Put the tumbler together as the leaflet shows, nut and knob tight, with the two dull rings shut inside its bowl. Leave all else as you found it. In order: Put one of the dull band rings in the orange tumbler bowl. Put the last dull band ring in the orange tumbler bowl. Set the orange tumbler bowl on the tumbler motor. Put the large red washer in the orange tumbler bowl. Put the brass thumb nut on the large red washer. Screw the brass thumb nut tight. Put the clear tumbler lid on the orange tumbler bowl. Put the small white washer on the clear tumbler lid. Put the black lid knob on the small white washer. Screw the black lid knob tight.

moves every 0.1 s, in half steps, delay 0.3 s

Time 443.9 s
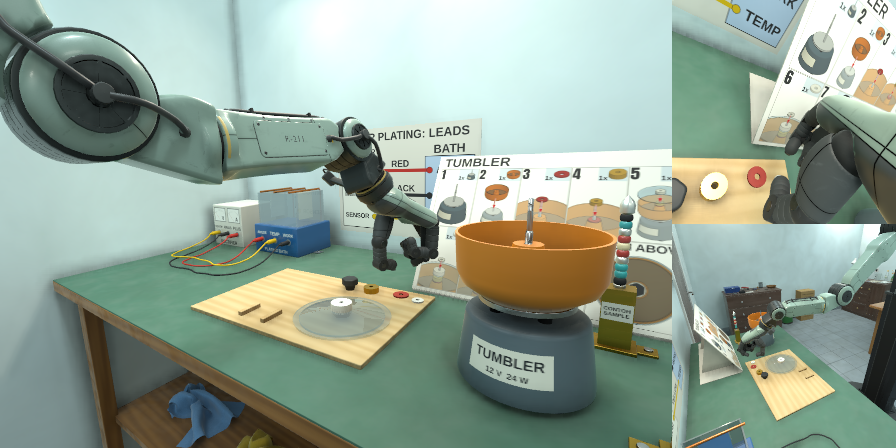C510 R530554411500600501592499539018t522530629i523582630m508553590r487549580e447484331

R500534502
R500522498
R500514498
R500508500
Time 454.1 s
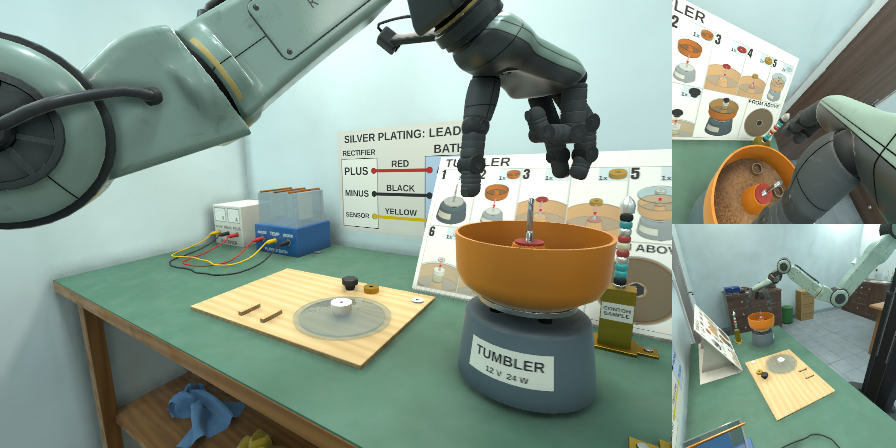C510 R551507357517598505594482530104t520496648i531618650m508621650r487548580e446499304

R449544583514452475500t500511500i500489500m500489500
R448550588509450488500t500511500i500489500m500489500
R449554595497450503500t500511500i500489500m500489500
R452558599486448515500t500509500i500489500m500489500
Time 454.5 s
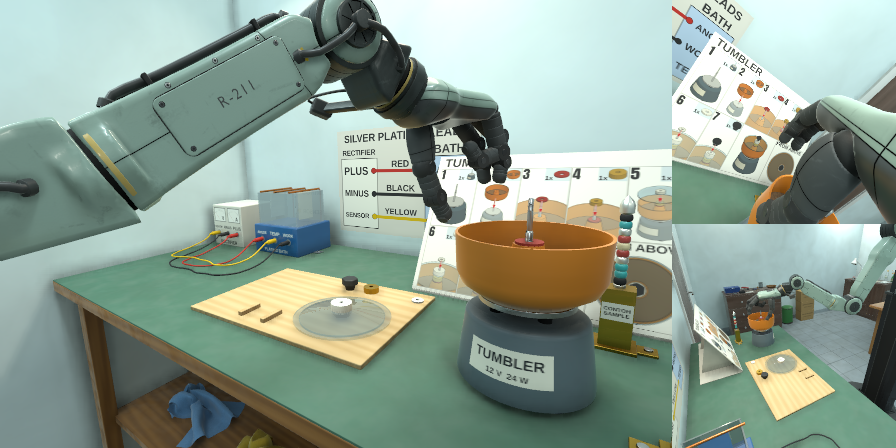C510 R541514375539589523571455554076t519510649i530604650m508607650r487548580e431507298

R454560598479450520500t500508500i500489500m500489500
R458558591475454519500t500507500i500495500m500489500
R463550578475462517500t500502500i500495500m500495500
R470540565474468514500t500502500i500497500m500495500
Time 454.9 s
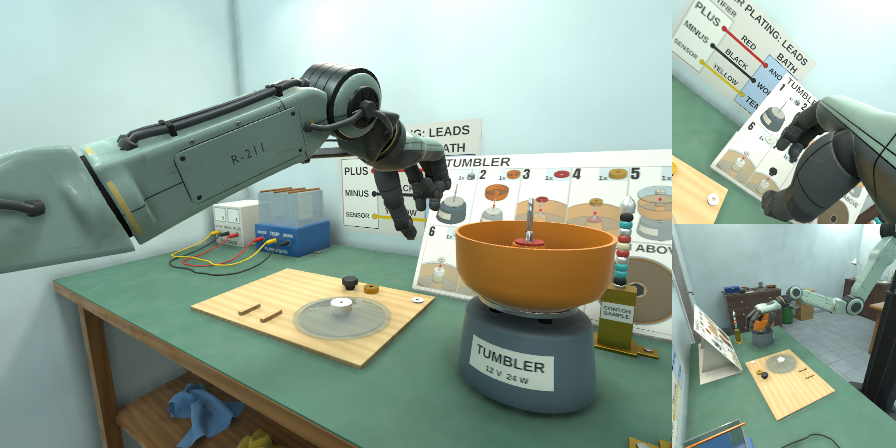C510 R529526396525592531547461579050t519523649i531591650m508593650r487548580e438502305

R472536559474472514500t500499500i500499500m500499500
R475532552475476510500t500503500i500498500m500498500r500500498
R480528542478480507500t500502500r500500501
R485518529485486505500r499500500
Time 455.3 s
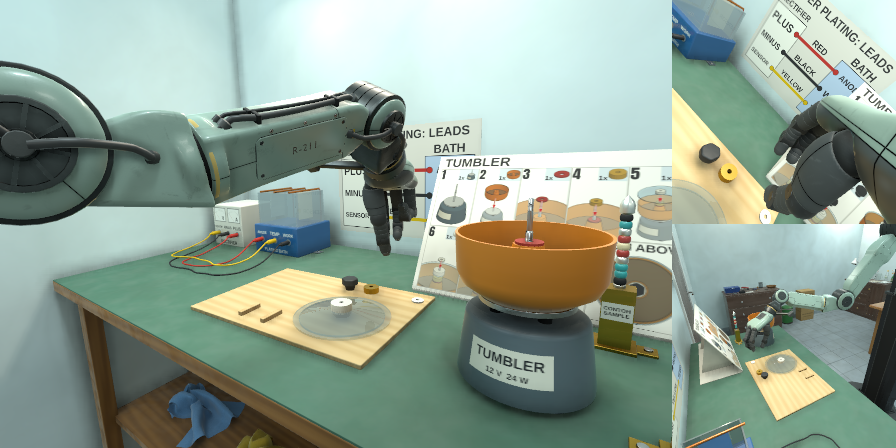C510 R521538412507599515526483595039t519527649i531584650m508585650r487548580e449490320

R493506513491494502500t500504499i500497499m500497499r500500498
R497500503t500501500i501500500m501500500r500500501
Ri500501500r500500501
hold
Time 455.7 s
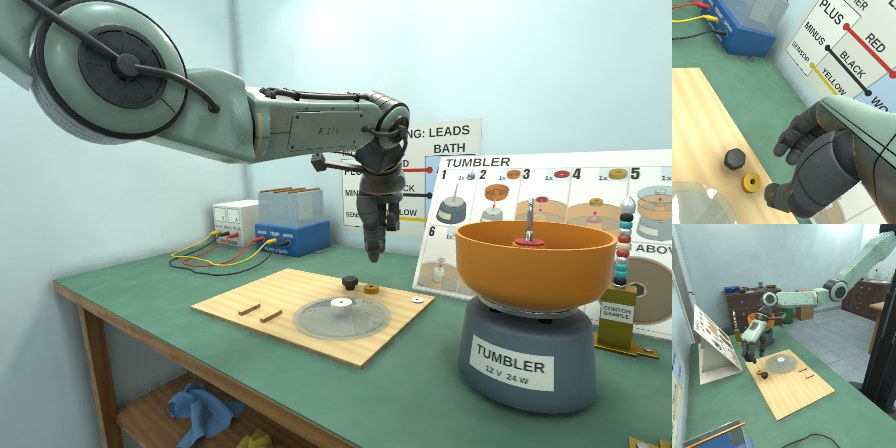C510 R516543420500600501514499599036t519529649i530583650m508583650r486548580e455479330

Rt500499500
hold
R498514500
R496536501
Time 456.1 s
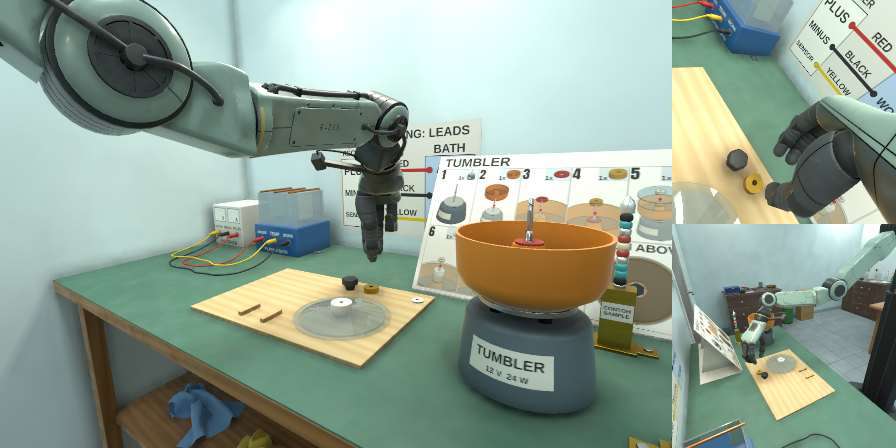C510 R516543420500600500514500599035t519530649i531583650m509583650r486548580e455479330

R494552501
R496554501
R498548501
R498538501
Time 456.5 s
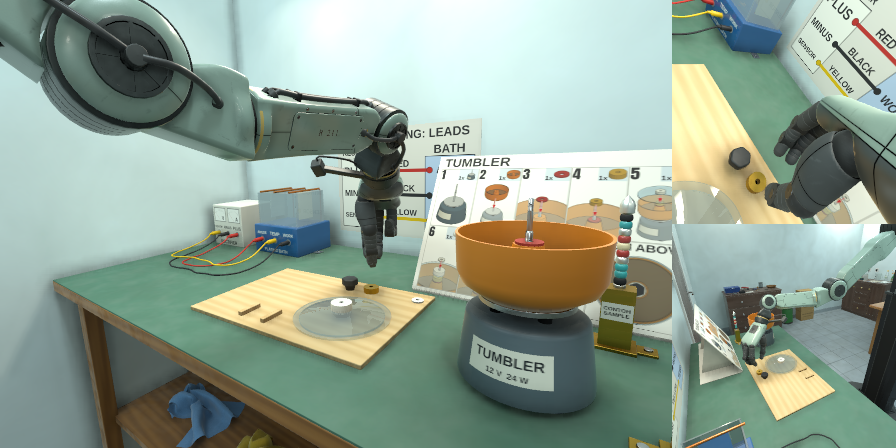C510 R515549420500600500514500599035t519529648i531583650m509583650r486548580e455479331

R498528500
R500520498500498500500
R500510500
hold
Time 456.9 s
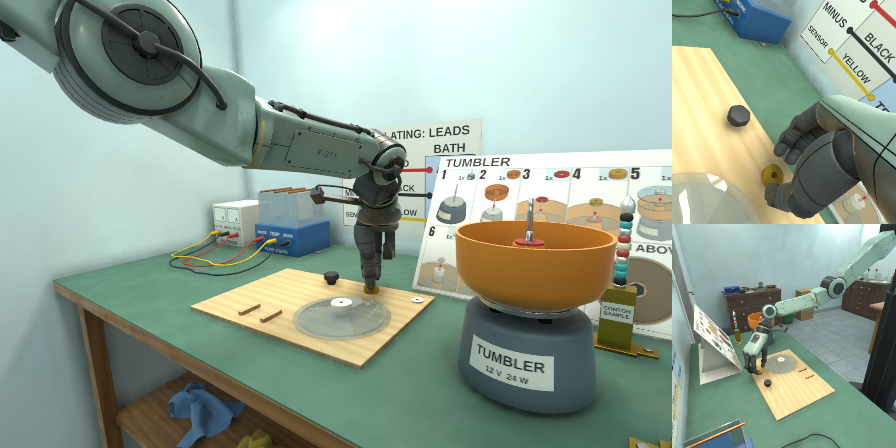C510 R515559420500600500514500599035t519529648i531583650m509583650r486548580e457475333

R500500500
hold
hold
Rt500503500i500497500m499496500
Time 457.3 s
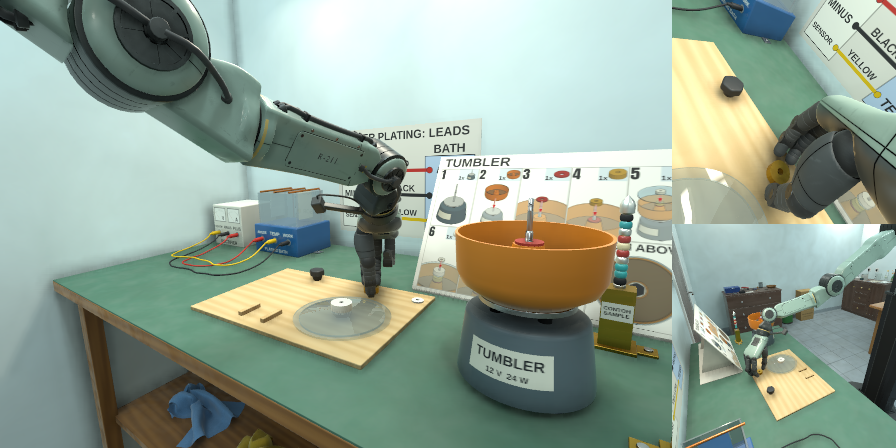C510 R515561420500600500513500599036t519529648i531583650m509583650r486548580e458474334

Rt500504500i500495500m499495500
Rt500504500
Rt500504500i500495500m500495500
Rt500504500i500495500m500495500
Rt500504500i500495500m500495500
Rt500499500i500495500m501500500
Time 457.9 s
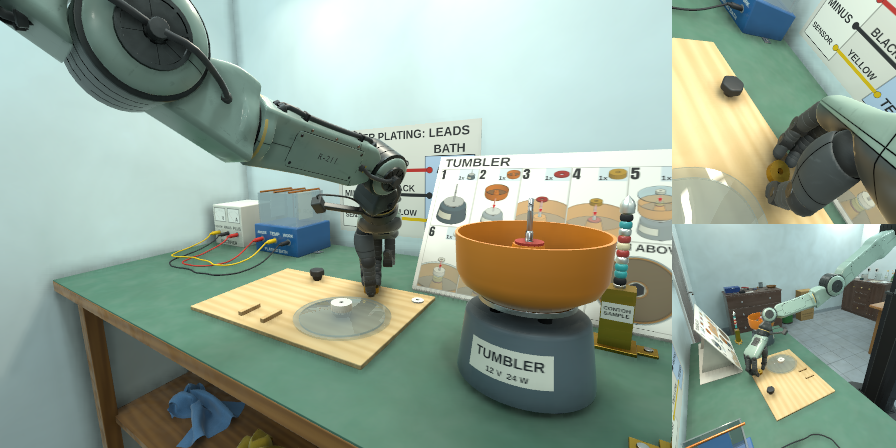C510 R515561420500600500513500599028t519532648i531579650m508579650r486548580e458474333

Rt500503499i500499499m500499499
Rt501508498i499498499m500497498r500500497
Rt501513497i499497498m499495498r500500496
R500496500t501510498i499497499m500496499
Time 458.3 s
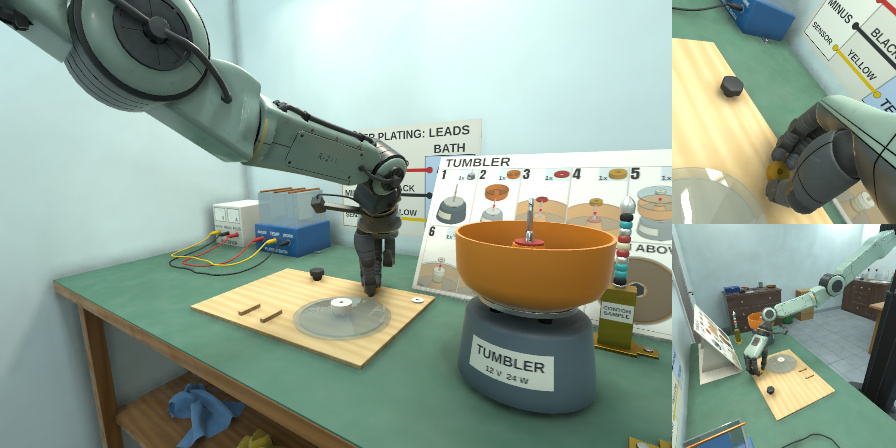C510 R515560420500600500513500599024t519532649i531574650m508576650r486548580e458474334

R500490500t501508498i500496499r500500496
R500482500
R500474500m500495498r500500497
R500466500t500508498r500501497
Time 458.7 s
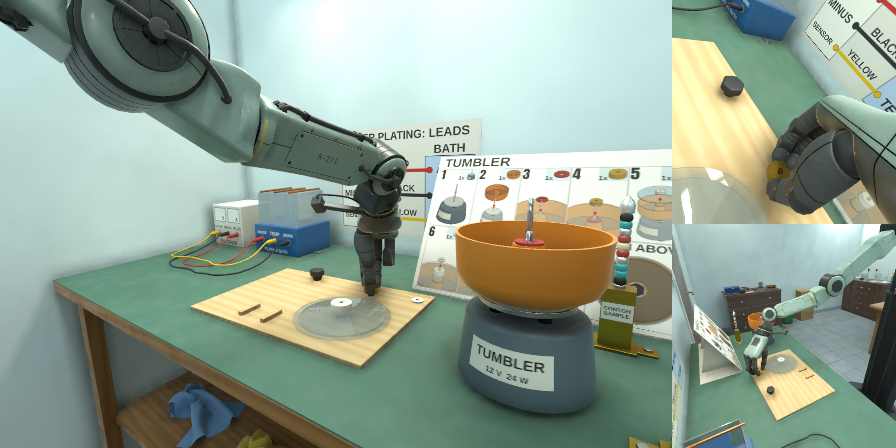C510 R515560420500600500513500599022t520535648i530575650m508576650r486548576e457475333

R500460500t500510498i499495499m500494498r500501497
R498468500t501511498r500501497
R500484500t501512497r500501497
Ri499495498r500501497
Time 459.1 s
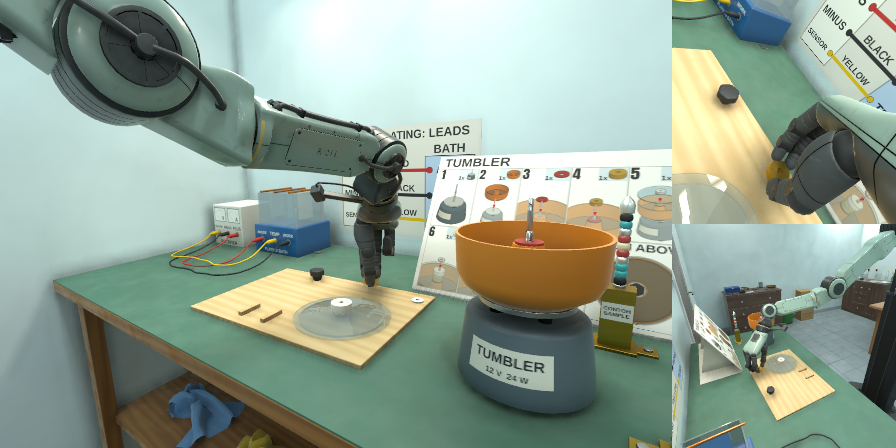C510 R515554420500600500513500599022t520535648i531575650m508575650r486549572e455478331

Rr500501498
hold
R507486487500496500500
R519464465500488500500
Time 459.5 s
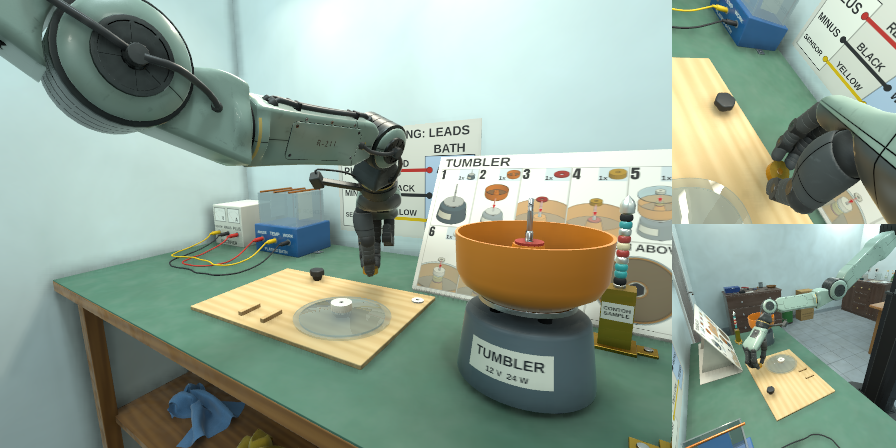C510 R515551420500600500513500599021t520535648i531575650m508575650r486550568e455479331

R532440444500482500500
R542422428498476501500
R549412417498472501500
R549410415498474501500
